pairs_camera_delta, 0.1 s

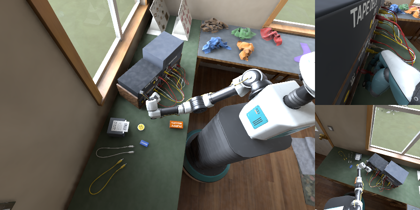R -58 -52 1175, -39 17 91, 63 -67 39, 0, tips 16 36 106, 19 57 108, 7 45 64, -10 43 57, -22 42 51. Base. Camera 1054, 3 -48 -88

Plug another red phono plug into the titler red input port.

position x=-7 y=-5 z=+0 rotation rx=-0.1 ry=+0.5 rz=+0.8 thumb thumb_x=+5 thumb_y=+26 thumb_z=-19 index index_x=+6 index_y=-24 index_z=-20 middle middle_x=+0 middle_y=+0 middle_z=+0 ring ring_x=+0 ring_y=+0 ring_z=+0 little little_x=+0 little_y=+0 little_z=+1
